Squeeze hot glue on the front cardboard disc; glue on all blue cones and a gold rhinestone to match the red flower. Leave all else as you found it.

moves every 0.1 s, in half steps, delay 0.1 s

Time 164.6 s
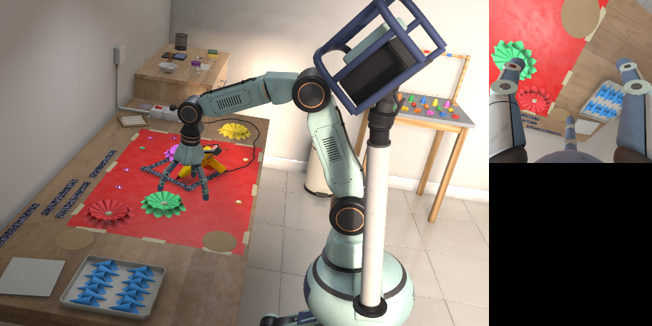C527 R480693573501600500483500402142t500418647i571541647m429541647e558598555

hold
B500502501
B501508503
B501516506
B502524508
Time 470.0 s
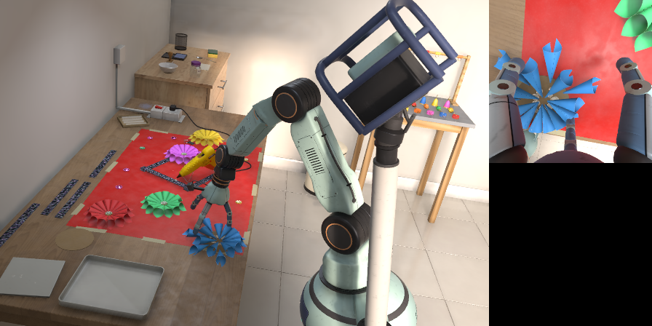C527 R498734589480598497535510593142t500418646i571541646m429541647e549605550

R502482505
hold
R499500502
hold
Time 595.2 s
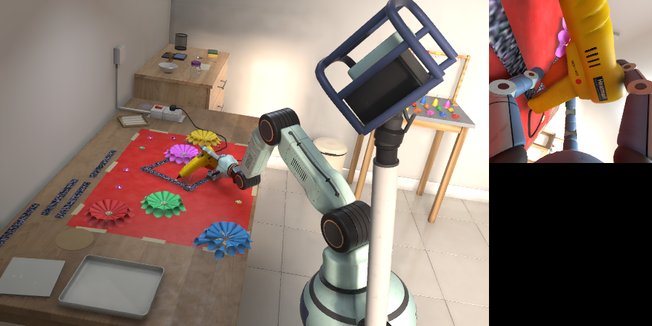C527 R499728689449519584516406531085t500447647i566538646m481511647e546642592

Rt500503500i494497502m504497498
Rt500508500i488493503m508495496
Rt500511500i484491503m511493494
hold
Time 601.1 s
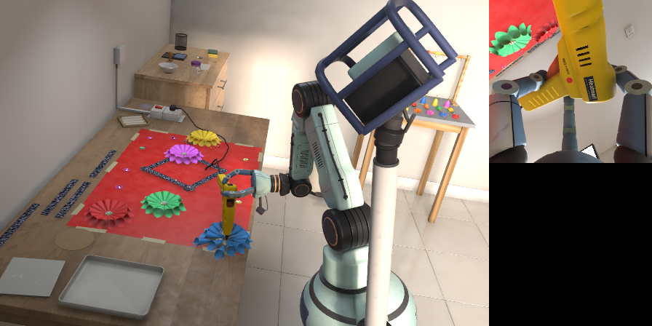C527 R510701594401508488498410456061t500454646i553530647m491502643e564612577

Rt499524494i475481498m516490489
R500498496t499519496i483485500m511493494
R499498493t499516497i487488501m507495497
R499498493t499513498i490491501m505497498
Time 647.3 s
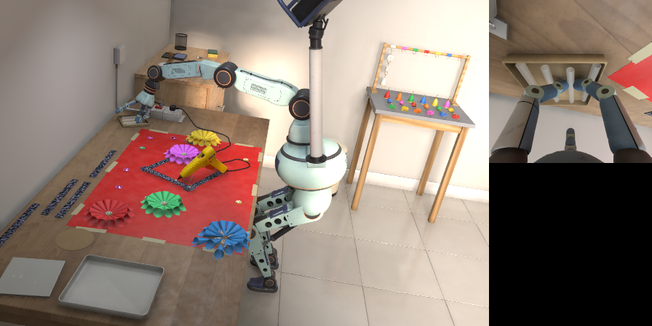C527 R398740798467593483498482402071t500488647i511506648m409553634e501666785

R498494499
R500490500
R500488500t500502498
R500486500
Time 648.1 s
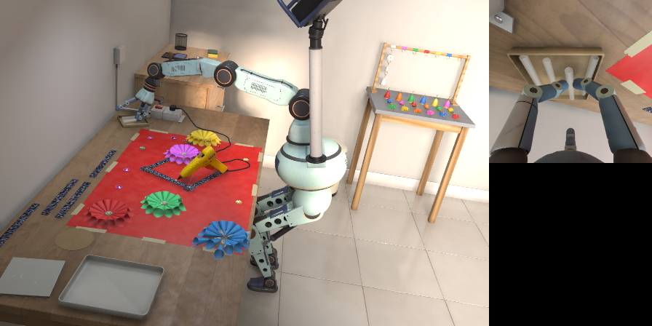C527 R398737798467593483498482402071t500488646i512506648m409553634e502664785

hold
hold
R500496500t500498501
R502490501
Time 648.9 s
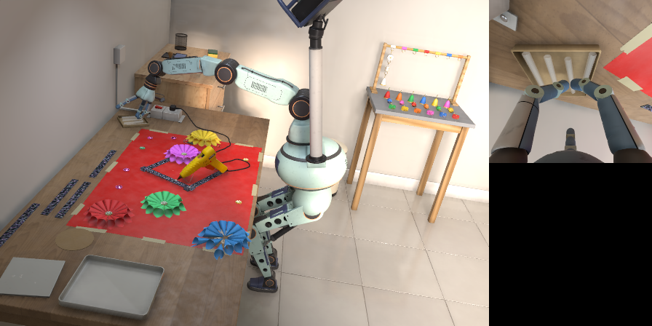C527 R399734798467593483498482402068t500489646i510503647m409553634e502661785

hold
hold
Rt500496501i501502500
Rt500496501
Ri502501500
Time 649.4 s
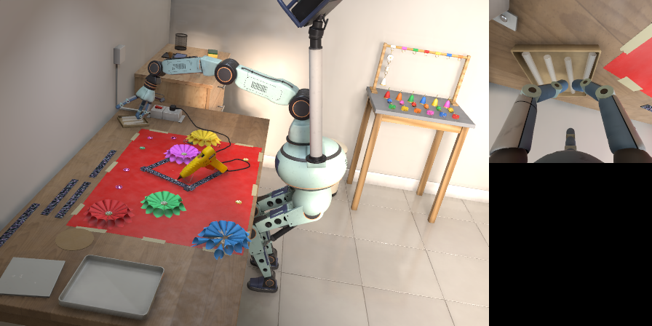C527 R399734798467593483498482402071t500485646i510506647m409553634e502662785

Ri502501500
hold
Ri502501500
Ri502501500
hold
Ri502501500
hold
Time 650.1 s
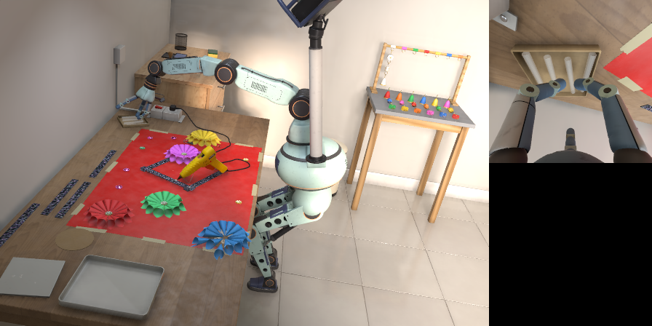C527 R399734798467593483498482402076t500483647i514508647m409553634e502662785

R496502499499496502500i501501500
R494506498499492504500
R491512494496488505500
R488516493495486507500
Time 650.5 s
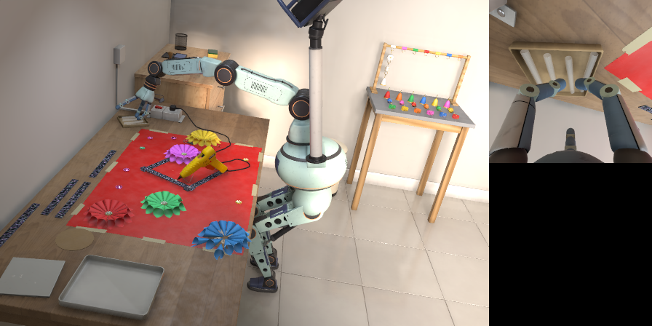C527 R398735797466592480504480402076t500483647i515509647m409553634e502665786

R491520496498490506500
R496522499499496504500
R498516499
R500510500500500500500
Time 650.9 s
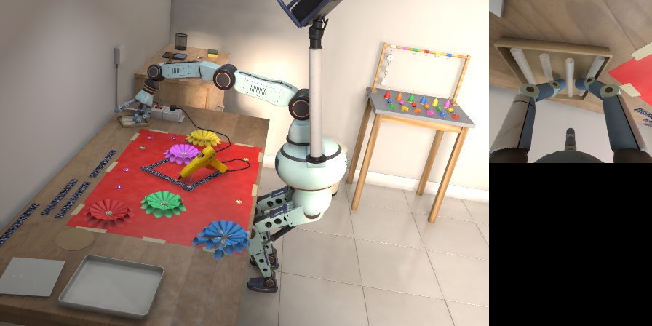C527 R396740796464591477509479403076t500483647i515509647m409553634e501669787

R500506500
hold
Rt500499500i501500500
Ri502500500
Rt500498501i502501500
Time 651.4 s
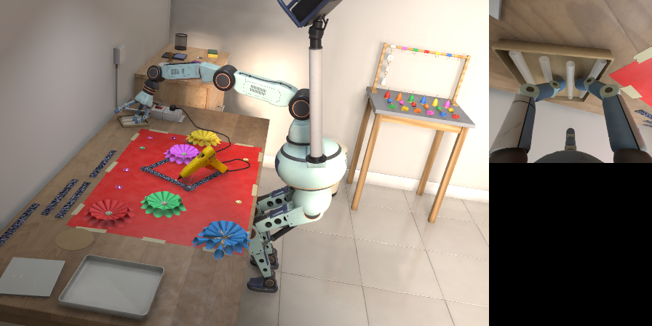C527 R396740796464591477509479403076t500483646i514508646m409553634e501670787

Rt500498501
R500504500i503501501
Rt500498501
Ri502501501
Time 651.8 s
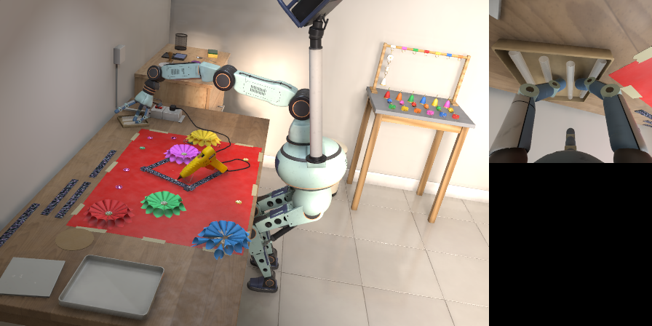C527 R396740796464591477509479403076t500483646i515508647m409553634e501669787

Ri501500501
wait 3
R503504499
R508504497t500497501
R513504494
R519504490i502501501
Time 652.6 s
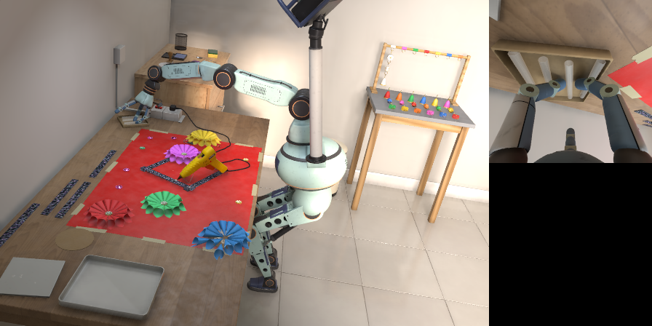C527 R397740796464591477509479403076t500483647i515508647m409553634e502665786

R524504488i502502501
R529504486
R532504485i502502500
R535504484
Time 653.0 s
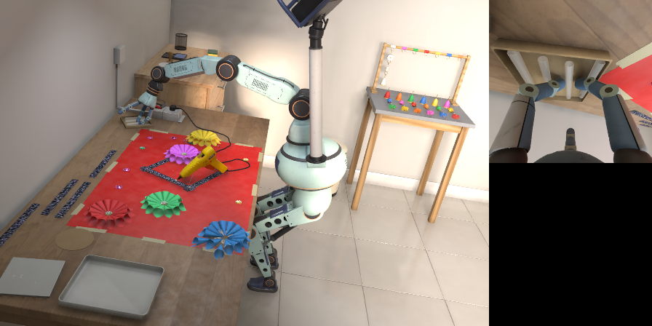C527 R402740794464590478509479403077t500482647i514508647m409553634e504653784

R535504484t500498501i503502501
R533504483t500498501i504502502
R533504481i504502502
R533506481i504501502
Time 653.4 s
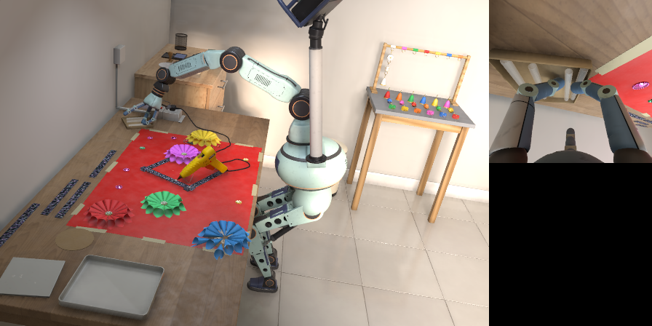C527 R409740791464590478509479403071t500480648i505503641m409553634e508643783

R533506483t500499500
R531506482i505500502
R526506484t500501500i505500502
R518504488i505500502
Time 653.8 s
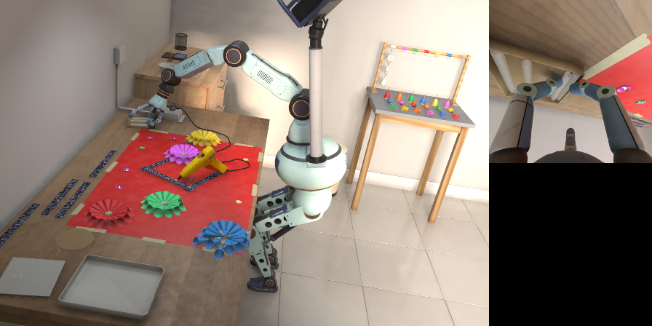C527 R415739788464590478509480402074t500477648i506503641m409553634e510637781

R510504491i505500502
R505506493
Ri504501502
Ri504502502
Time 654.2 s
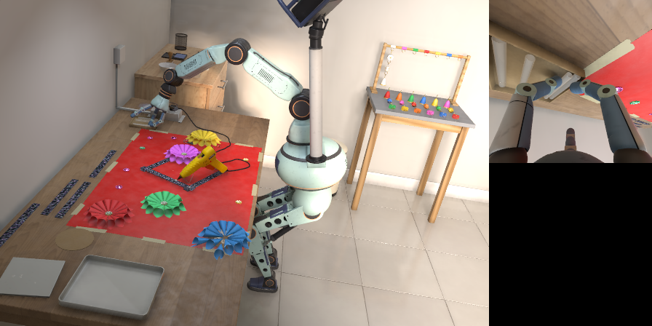C527 R417739787464591478509480402075t500476649i507504642m409553634e511636781

Rt500502500i504502502
hold
Ri504502502
R501502498i504502502
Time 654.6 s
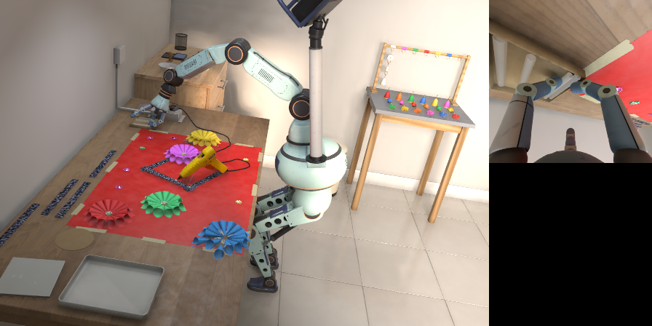C527 R417739787464591478509480402076t500476649i508505642m409553634e511636781

R501492498
R499476502503498493500i504502502
R496456509511496483500i504502502
R494454521517496474500
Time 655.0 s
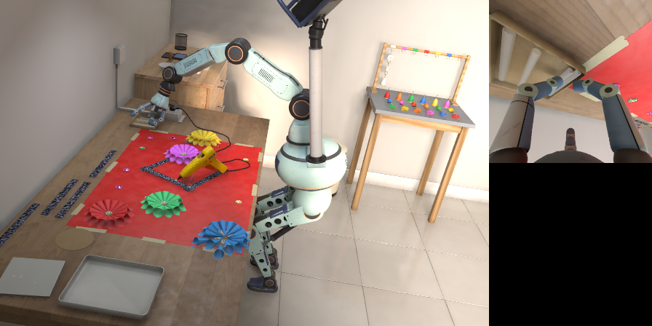C527 R417734788470593480509482402078t500478649i512507644m409553634e511636780

R491468529521496468500i502501501
R489480532523496464500i501501501
R491484529521496468500
R495488524516498476500
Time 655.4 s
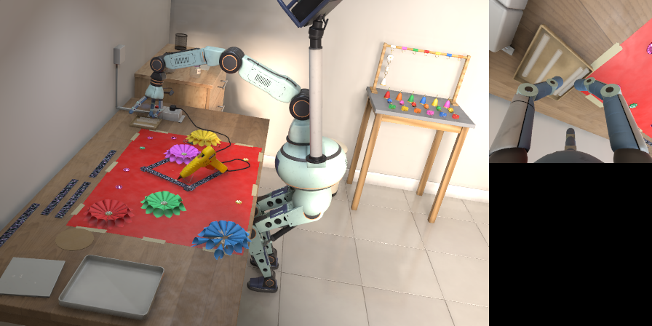C527 R416728795495600495510496401079t500478649i514508645m409553634e503652779

R498494516510498487500
R500498506i501500501
hold
hold
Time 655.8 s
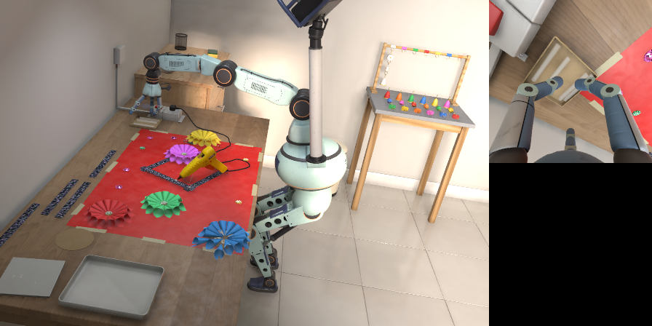C527 R416727797500600499510499401080t500478649i515508646m409553634e501662780

hold
Rt500499500i501501501
Rt500488503i511507504m504498503
Rt500469504i530518506m510494508
Rt500454501i546527502m516490511
Rt500451495i546527496m516490510
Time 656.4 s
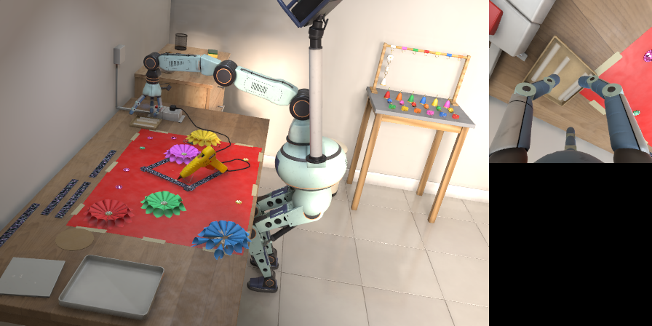C527 R416727797500600499510499401102t500459653i531518652m415550638e501662780

Rt500468494m512493507
Rt500484495i516509495
hold
hold
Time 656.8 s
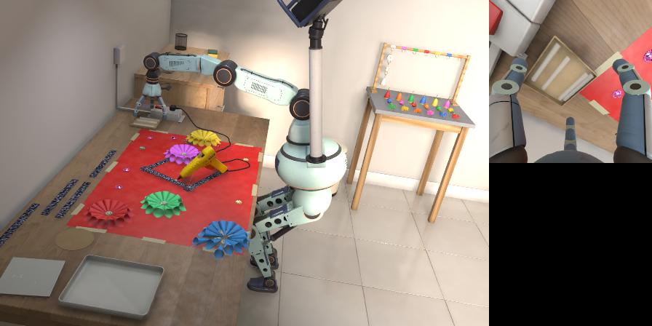C527 R416727797500600499510499401142t500419647i570540647m428541646e501662780

B502500500
B510500500
B519500500
B521500500
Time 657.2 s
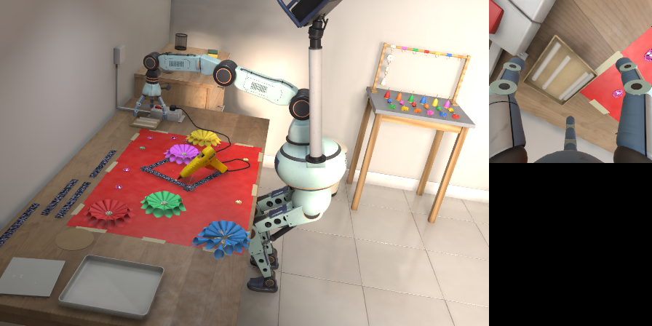C527 R414727797500600499510499401142t500418647i571541647m429541647e497662780

B512501500
hold
hold
hold
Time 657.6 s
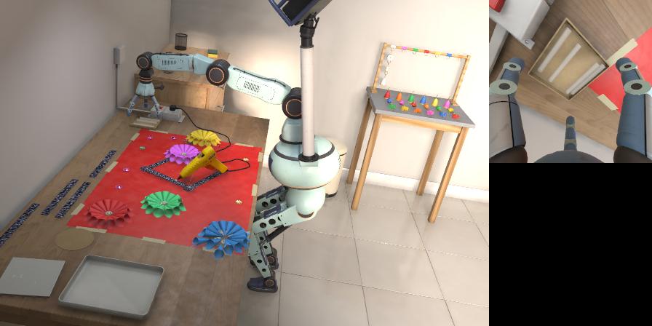C527 R409727797500600499510499401142t500418647i571541647m429541647e494662780

hold
hold
hold
R503502503500514500500t500511500i491495500m509495500
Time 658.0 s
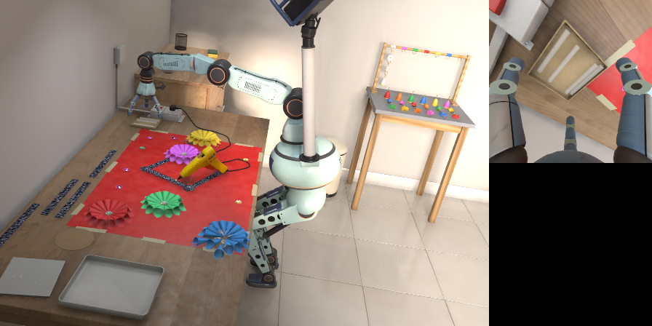C527 R409727797500600499510499401142t500418647i571541647m429541647e494662780

R505506509500532500500t500513500i490494500m510494500
R507506514500554500500i490494500m509495500
R511508515500574500500t500508499i491495499m508495499
R511508515500584500500t500506500i491495500m509495500
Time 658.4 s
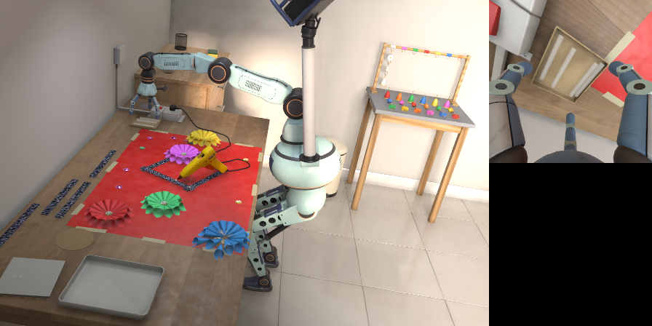C527 R410729799500600499479500402123t500431647i560535647m439535647e495658781

R510508517500586500500t500505500i491494500m509495500
R510510517500584500500t500506500i490494500m510495500
R511510515500580500500t500507500i490494500m510495500
R510508513500562500500t500508500i490494500m509495500
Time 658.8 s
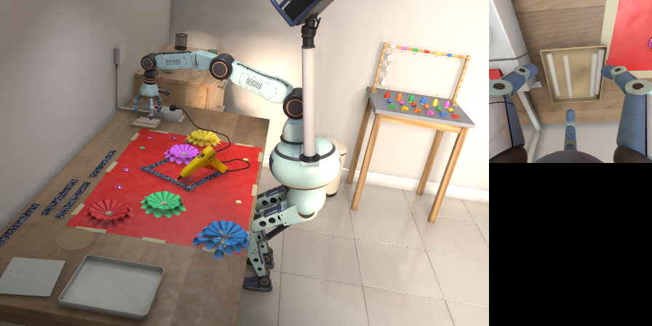C527 R413731803500600500425500434102t500438647i549528647m450529647e496654783

R506504511500540500500t500508500i490494499m510494500
R502502505500520500500t500508500i490494495m510494497
Rt500508500i489494491m510494493
R500500500t500508500i488494487m510494489
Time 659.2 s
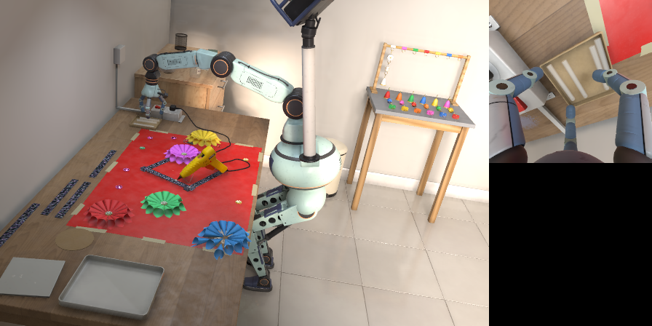C527 R414732805500600500410500456076t500448647i537521644m462522646e497653783

Rt500511495i490494490m510494488
Rt500512492i491495494m510494492
Rt500512489i491495498m509494496
Rt500513490i495497500m508495499
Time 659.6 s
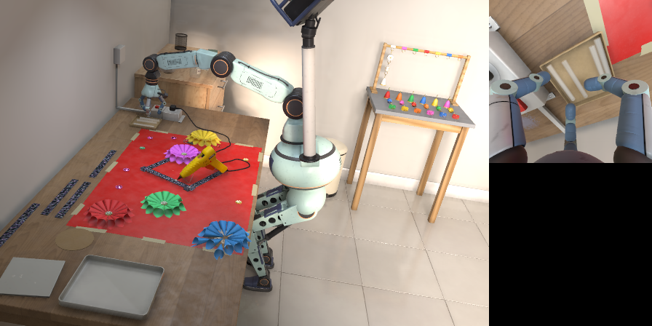C527 R414732805500600500410500456049t500461641i524514633m474515633e497653783

Rt500510494i496498500
Rt500508497i498499500
Rt500505499
Rt500504500
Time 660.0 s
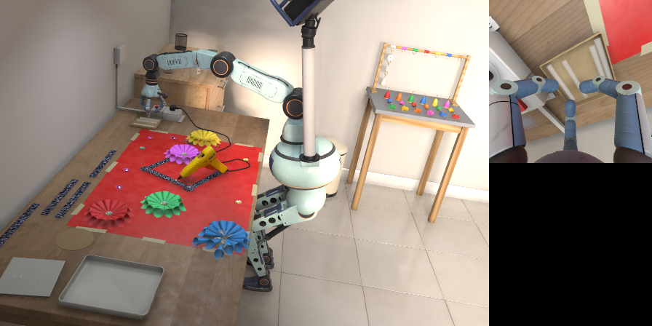C527 R414732805500600500410500456032t500473633i520511633m481511633e497653783

Rt500502500
Rt500503500
hold
hold
R500512500
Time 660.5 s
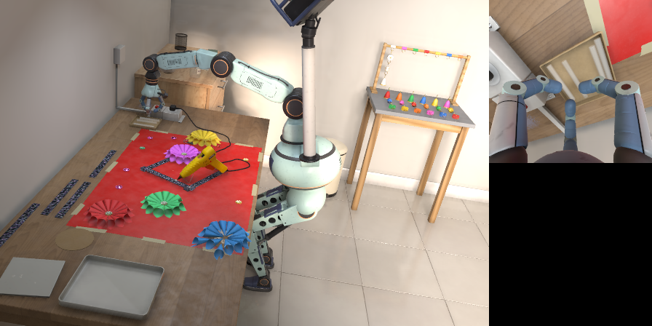C527 R414732805500600500410500456028t500478633i519511633m481511633e497653783

R500524500
R500528500
R500526500
R500518500
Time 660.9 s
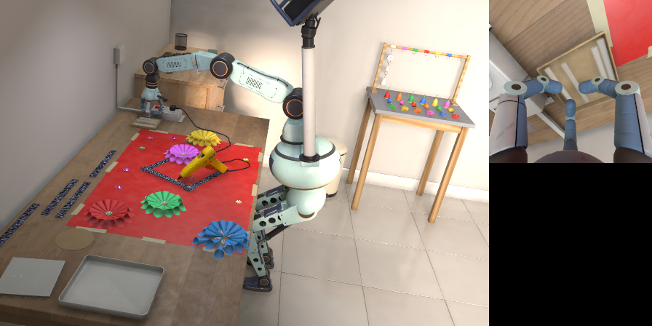C527 R414737805500600500410500456028t500478633i519511633m481511633e496656783

R500510500
hold
hold
hold
R498504499
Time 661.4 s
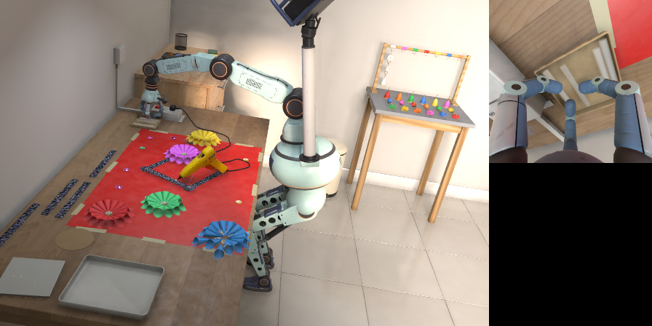C527 R414738805500600500410500456028t500478633i519511633m481511633e496656783

R499512497
R497520497502502501500
R497526497
R499524497
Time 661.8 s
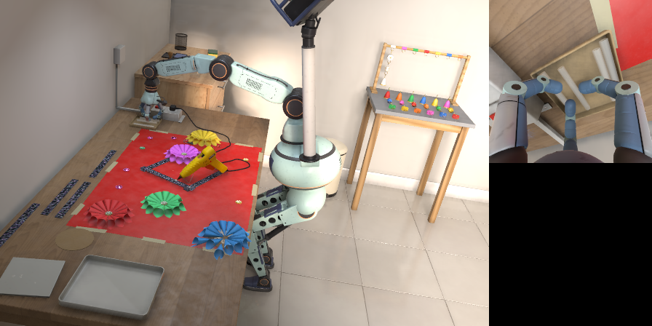C527 R413742804500600501410500457028t500478633i519511633m481511633e495658783

R500516500
R500506500
hold
hold
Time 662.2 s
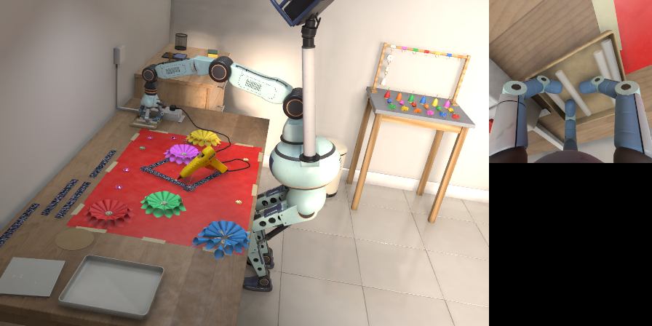C527 R413744804500600501410500457028t500478633i519511633m481511633e495659783

hold
hold
R499502502
R499504502
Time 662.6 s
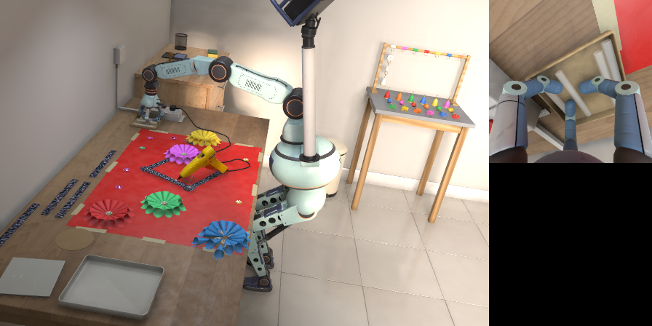C527 R413744804500600501410500457028t500478633i519511633m481511633e495659783

hold
hold
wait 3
Rt500499500
hold
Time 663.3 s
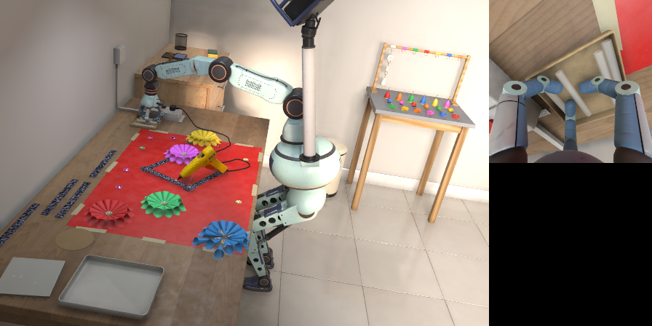C527 R413744804500600501410501457028t500478633i519511633m481511633e495659783

hold
hold
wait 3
Rt500499501
R500504500
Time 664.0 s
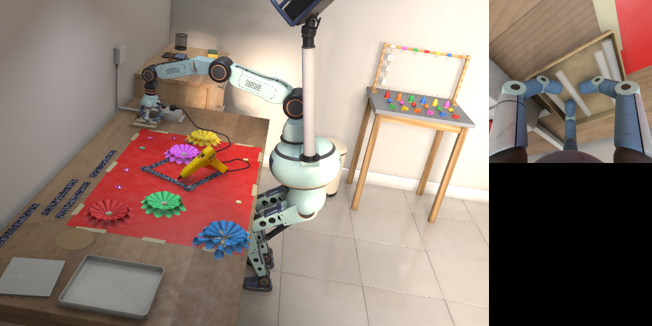C527 R413744804500600501410501457028t500478632i519511633m481511633e495659783

hold
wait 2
R498502499t500501500i498499499m502499499
R499502497t500503498i495497497m505497497
R500502496t500504498
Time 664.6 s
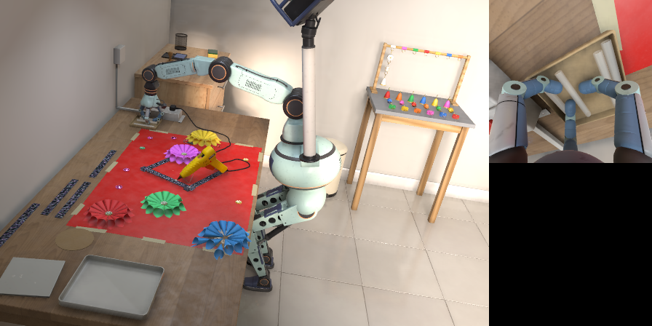C527 R413744804500600501410501457027t500478632i518511632m482510632e495659783

R499502493t500503499m504498498
R499502493i498499500
R500502496t500501500m502499500
R499502497t500499502i503501503m497502503
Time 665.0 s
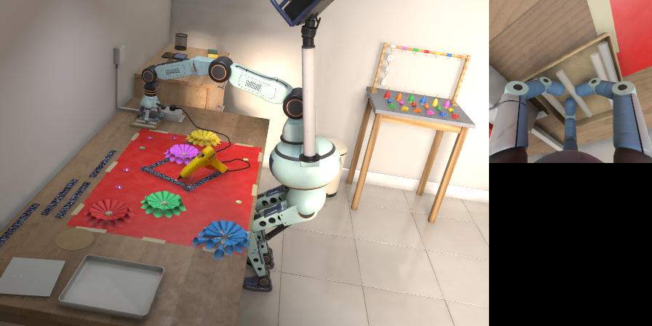C527 R413745803500600501410500457018t500482631i514508630m486508630e495659782

hold
Rm497502502
Ri502501501
hold
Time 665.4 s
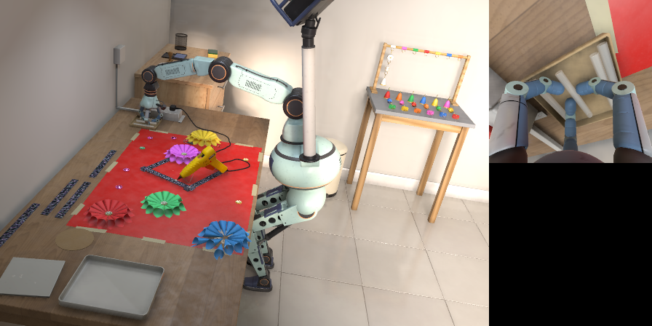C527 R413745802500600501410500457021t500481633i516509632m483510633e495659782

Ri502502501
hold
R501504498
Rt500499500
